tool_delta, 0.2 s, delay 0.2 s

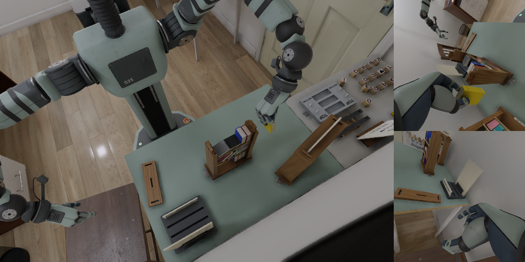R -443 750 107, 14 95 27, 90 0 -44, 38, tips 13 5 105, 13 74 105, 5 37 62, -8 34 56. L 169 608 339, 26 94 -23, 85 -11 52, 3, tips 13 -30 104, 14 -53 105, 5 -38 53, -8 -36 47. Base. Camera 891, -8 89 46, 100 9 0

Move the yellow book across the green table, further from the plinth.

R500500500t500500500i500500500m500500500r500500500 L586515544505509490497t501489496i501512496m500500501r500500500 B500500500
